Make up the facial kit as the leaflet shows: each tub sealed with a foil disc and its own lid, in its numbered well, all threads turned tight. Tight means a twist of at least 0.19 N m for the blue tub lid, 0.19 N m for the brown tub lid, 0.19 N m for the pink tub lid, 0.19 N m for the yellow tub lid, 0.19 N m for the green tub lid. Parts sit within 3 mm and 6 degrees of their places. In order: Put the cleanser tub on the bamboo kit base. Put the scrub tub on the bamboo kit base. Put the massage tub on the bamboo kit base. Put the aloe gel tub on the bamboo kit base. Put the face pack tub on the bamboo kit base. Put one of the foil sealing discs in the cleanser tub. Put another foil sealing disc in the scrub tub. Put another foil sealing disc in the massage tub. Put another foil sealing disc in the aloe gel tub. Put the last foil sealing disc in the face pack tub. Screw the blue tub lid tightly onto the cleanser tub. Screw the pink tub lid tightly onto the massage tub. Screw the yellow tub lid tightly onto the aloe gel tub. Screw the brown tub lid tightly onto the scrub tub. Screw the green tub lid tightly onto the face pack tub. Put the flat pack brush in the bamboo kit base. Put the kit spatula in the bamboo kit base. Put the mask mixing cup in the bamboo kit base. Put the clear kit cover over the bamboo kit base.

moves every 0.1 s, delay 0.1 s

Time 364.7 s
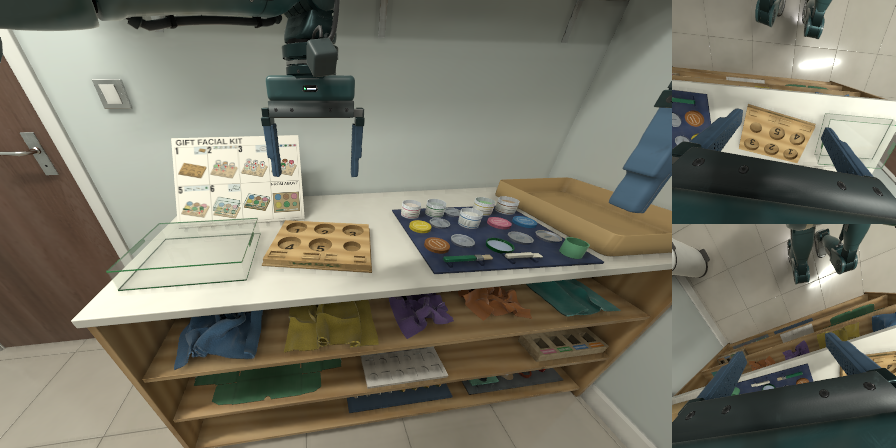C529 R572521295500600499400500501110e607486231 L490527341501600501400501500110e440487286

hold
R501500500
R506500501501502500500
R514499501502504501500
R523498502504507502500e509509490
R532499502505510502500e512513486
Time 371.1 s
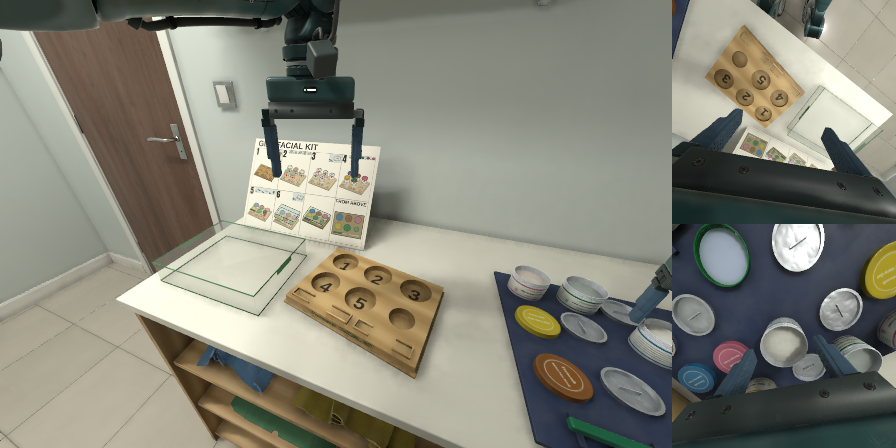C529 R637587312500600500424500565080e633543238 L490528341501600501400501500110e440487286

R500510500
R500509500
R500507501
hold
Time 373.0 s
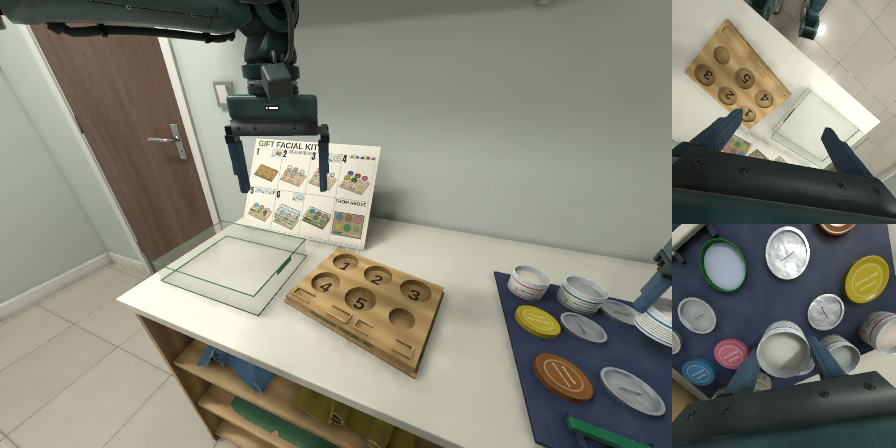C529 R632578314500600500423500563064e633544242 L475534337500600501400500493110e424486282

R439494527499493500500 L439524485499487500500e440521485
R437498528500492501500e487505544 L439524485499487500500e443527484
R436499527500492500500e485496542 L440523485500487501500e447530481
R436498527500492500500e483487541 L440523486500487501500e451533479
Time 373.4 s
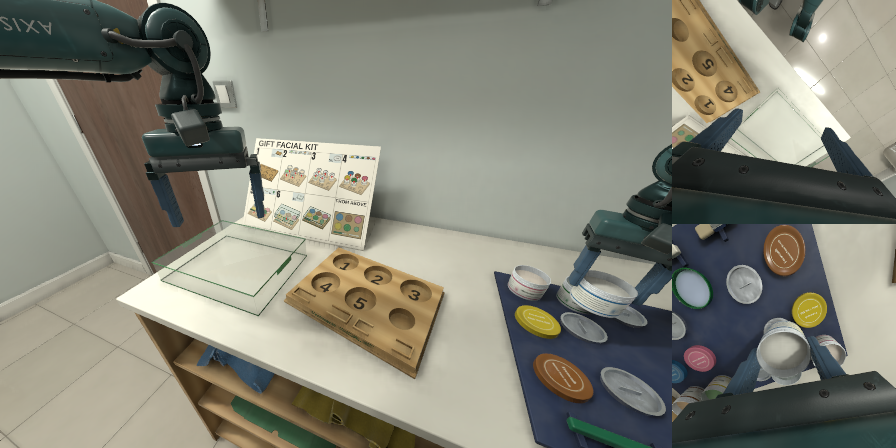C529 R608574325500600500417500555064e629548259 L450544331501600500403501474110e399493275

R436498527500492500500e479481541 L441523486500487501500e455535477
R437499527500493501500e475481541 L444522486499488500500e462532475
R436499527501493501500e470481542 L451519487499490500500
R437499527501492500500e465484542 L461515490499493501500
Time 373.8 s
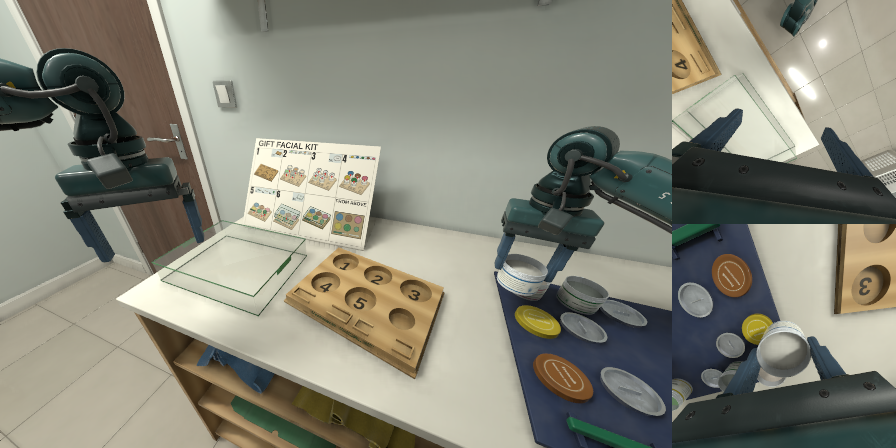C529 R581574336500600499411501545064e620541277 L425554325501600501410501456110e380507265

R437498528501492500500e460489541 L472511494500496501500e485523489
R437498528500492501500e455494540 L481507496
R437499527500492501500e451496537 L490504498
R436499527500492500500e446494533 L497500499
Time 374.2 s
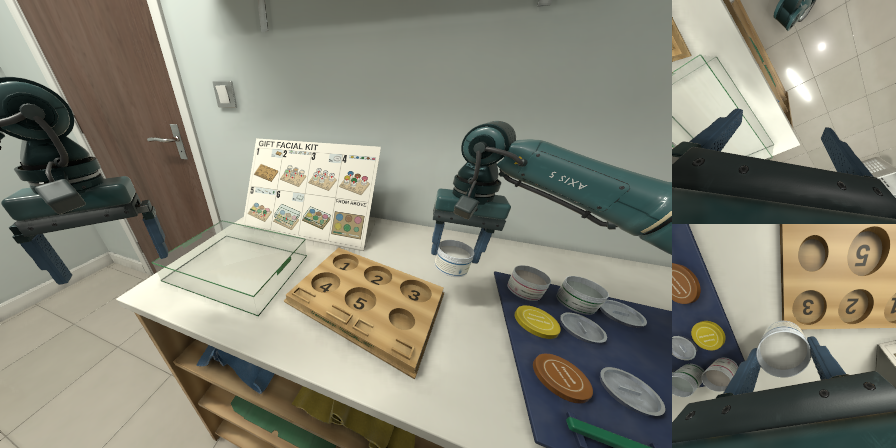C529 R555573347500600499406501535064e603536294 L413559322500600500413501450110e373517259

R436500527501493500500
R436499527501493500500
R439498526501493500500
R442500525500493501500 L500500500
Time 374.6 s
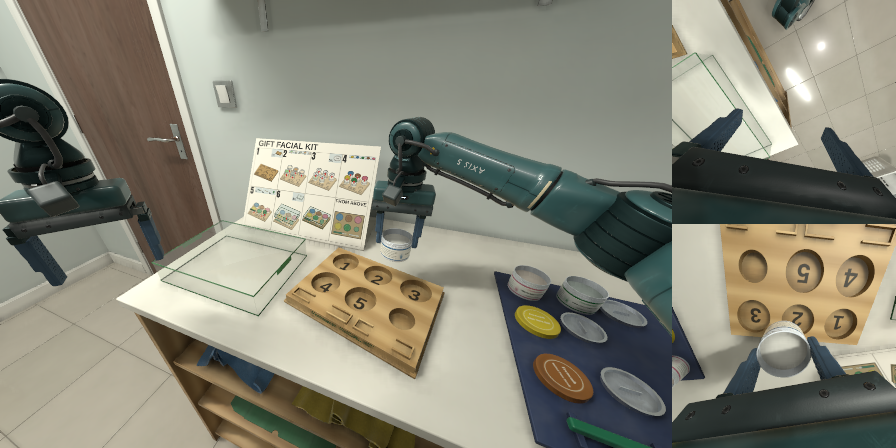C529 R528573358501600499403501525064e579534306 L412559321500600500413500450110e373517258

R451504522500495501500
R461508517
R478512511501499500500
R491514506
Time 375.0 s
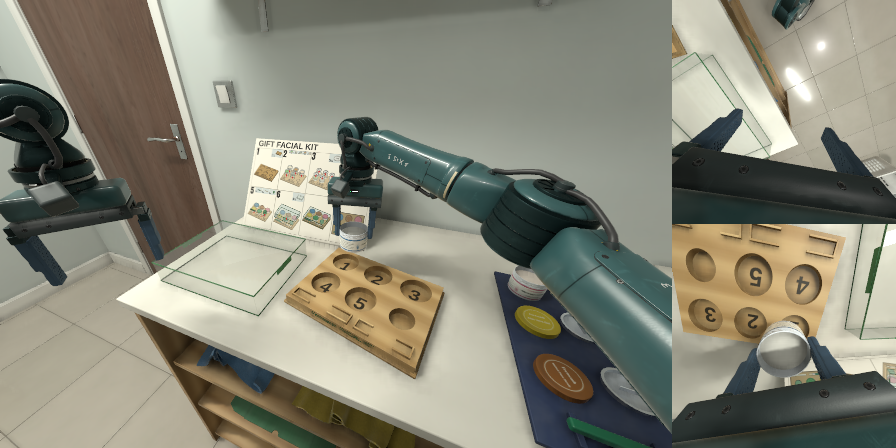C529 R507574367500600499402500518064e553532310 L412559321500600500413500450110e373517258

R499511502
hold
R500500500
hold
